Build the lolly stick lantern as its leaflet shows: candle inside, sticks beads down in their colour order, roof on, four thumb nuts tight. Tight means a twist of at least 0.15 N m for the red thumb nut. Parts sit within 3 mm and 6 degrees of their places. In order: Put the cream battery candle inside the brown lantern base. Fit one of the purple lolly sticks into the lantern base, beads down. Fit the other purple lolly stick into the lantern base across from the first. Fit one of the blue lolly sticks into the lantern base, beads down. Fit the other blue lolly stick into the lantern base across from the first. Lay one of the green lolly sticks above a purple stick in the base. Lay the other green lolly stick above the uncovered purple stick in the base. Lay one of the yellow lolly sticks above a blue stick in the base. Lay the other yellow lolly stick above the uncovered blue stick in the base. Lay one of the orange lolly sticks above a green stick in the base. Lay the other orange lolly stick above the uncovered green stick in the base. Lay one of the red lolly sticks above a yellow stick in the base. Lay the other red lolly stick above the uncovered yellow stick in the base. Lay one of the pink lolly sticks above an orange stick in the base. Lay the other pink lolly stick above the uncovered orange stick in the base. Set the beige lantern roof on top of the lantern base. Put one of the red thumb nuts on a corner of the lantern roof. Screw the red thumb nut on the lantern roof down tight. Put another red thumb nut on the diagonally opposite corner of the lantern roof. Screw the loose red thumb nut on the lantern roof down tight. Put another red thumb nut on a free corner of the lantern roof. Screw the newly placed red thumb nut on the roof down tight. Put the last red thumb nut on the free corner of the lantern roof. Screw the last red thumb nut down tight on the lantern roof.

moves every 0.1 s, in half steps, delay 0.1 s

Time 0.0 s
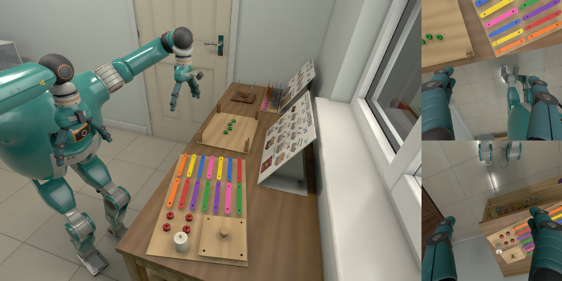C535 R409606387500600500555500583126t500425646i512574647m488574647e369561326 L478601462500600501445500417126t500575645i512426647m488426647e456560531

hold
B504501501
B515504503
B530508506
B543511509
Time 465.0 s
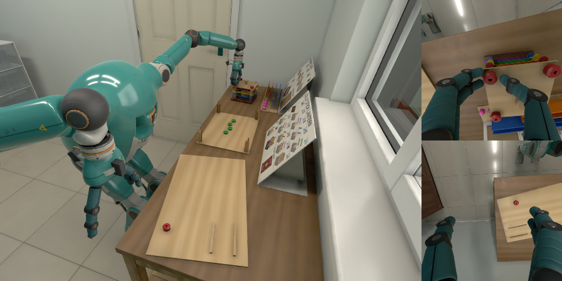C535 R450606337500600500531500595126t500425646i512574647m488574647e378569341 L546638616500600500545500589027t500523645i512478646m488478646e477568592

L498500500498388500500
L498500500500388502500
L498500500500390502500
L498500498498390500500
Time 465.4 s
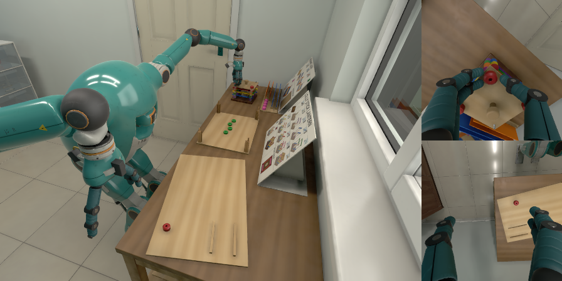C535 R450606337500600500531500595126t500425646i512574647m488574647e378569341 L546638616499600500463500593027t500523645i512478646m488478646e477566591

L498500498498390500500
L500500498500388500500t500496500i500504500m500503500
L500500498500388500500t500495500i500505500m500504500e502496498
L500500498498398500500
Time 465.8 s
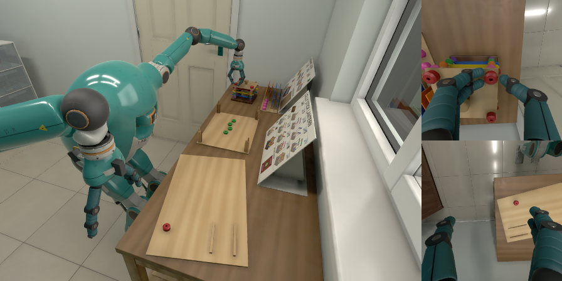C535 R450606337500600500531500595126t500425646i512574647m488574647e378569341 L546638616500600500406500534025t500521645i512480646m488479646e477564590

L500502498498436500500t500497500i500504500m500504500
L500500500500484500500t500498499i500501500m500501500
L500500500500544500500t500492497i500505498m500504499
L500500502500590500500t500487494i500509496m500508497
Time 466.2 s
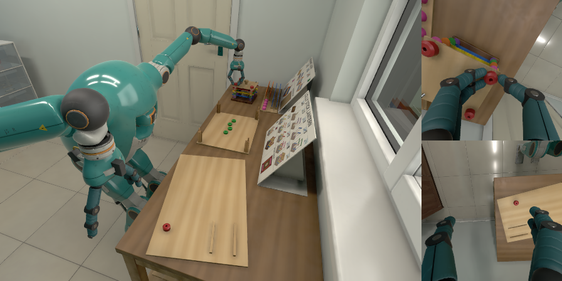C535 R450606337500600500531500595126t500425646i512574647m488574647e378569341 L546638616500600500400500503019t500519645i512483647m488483646e477563589

L502500502502608500500t500487495
L502500502502610500500t500488495i500509497m500508497
L502500502500610498500t500488496
L502500502500612498500
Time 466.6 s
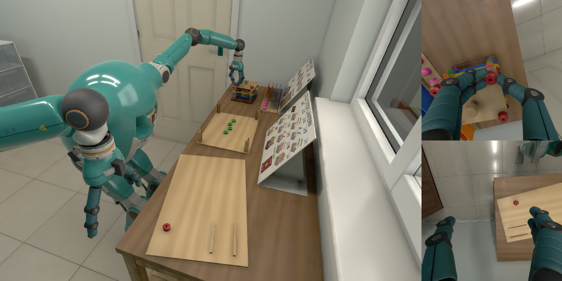C535 R450606337500600500531500595126t500425646i512574647m488574647e378569341 L546638616500600500425500566014t500516644i512485645m488484645e477565591

L502500500502612500500
L502500500502612500500t500489496
L502500500500610500500t500490496i500508498m500507498
L502500500500610500500t500491496i500507498
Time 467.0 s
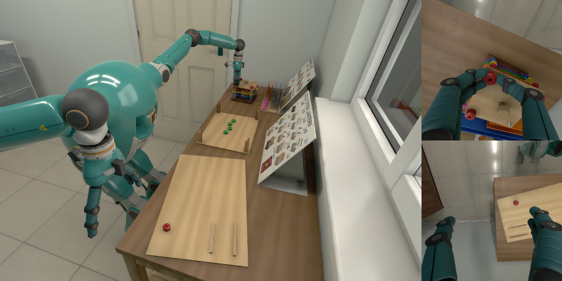C535 R450606337500600500531500595126t500425646i512574647m488574647e378569341 L546638616500600500511500599014t500516645i512485646m488484645e477566592

L502500500500610500500t500491497m500506498
L502500500500610498500t500492497
L500500498502610498500i500506498
L500500498502612498500t500493497m500506498
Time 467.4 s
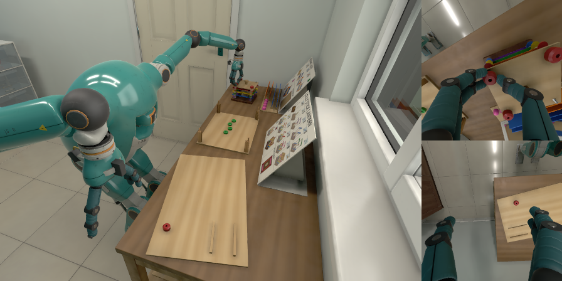C535 R450606337500600500531500595126t500425646i512574647m488574647e378569341 L547638616500600500581500559014t500516645i512485646m488484646e477568592

L500502500500612500500i500505498m500505498
L500502500500610500500
L500500500502610500500t500493498
L500500500502612498500t500492497
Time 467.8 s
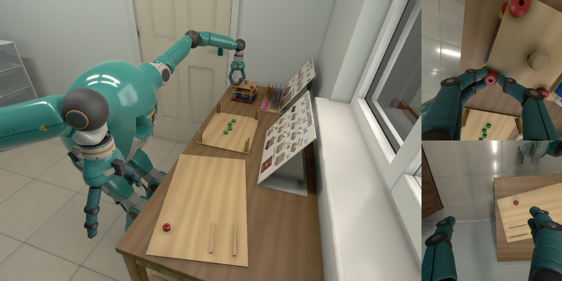C535 R450606337500600500531500595126t500425646i512574647m488574647e378569341 L547638616500600500599500489014t500516645i512485646m488484645e477568593

L500500500500612498500i500505498m500506498
L500500500500610500500
L500502498500610500500
L500500498500610498500
